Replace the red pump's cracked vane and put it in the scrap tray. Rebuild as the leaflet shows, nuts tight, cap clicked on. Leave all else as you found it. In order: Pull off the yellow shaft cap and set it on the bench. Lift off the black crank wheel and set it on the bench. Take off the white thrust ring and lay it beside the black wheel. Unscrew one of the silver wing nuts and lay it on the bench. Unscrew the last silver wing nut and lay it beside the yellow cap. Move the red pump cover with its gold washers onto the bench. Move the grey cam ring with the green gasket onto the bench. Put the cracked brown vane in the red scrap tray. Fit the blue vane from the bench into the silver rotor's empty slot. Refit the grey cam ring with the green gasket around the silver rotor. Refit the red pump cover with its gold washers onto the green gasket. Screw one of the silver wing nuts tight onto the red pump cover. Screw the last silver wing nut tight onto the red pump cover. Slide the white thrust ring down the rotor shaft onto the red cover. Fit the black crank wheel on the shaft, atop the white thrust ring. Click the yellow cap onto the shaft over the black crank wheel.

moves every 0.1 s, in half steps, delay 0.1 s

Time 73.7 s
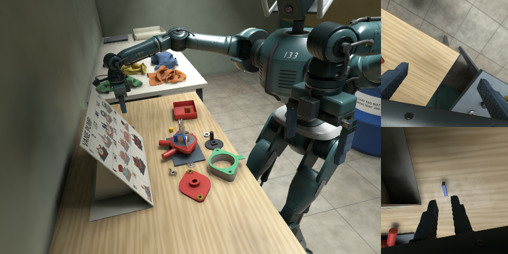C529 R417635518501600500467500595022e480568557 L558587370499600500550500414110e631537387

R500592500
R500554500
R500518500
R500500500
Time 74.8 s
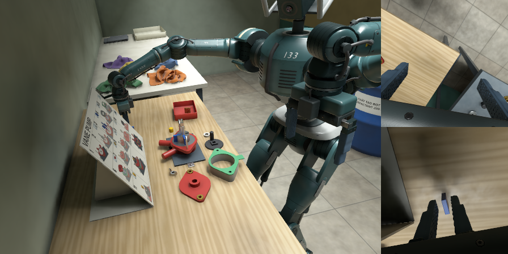C529 R418647518500600500467500594022e480574556 L558587370499600500550500414110e631537387

hold
R500512500500498500500
R502522499
R502526499
R502520499
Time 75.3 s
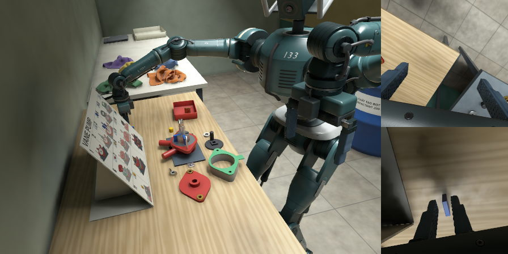C529 R418650518500600500466500594022e479576556 L558587370499600500550500414110e631537387

R500514500
hold
hold
hold
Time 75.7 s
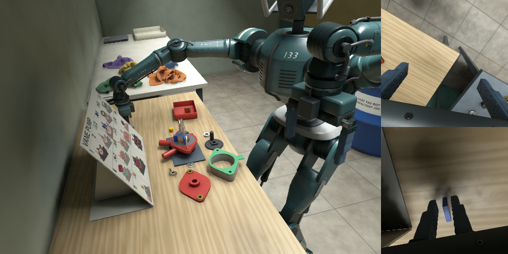C529 R418652518500600500466500594022e479577555 L558587370499600500550500414110e631537387

R500500500500500500478
hold
hold
hold
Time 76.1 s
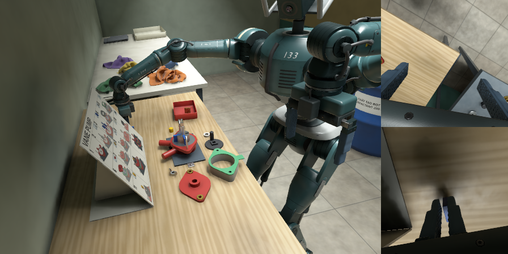C529 R418652518500600500466500594007e479577555 L558587370499600500550500414110e631537387

hold
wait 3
R507464507500496500500
R518432514500486500500
R548434530500464500500
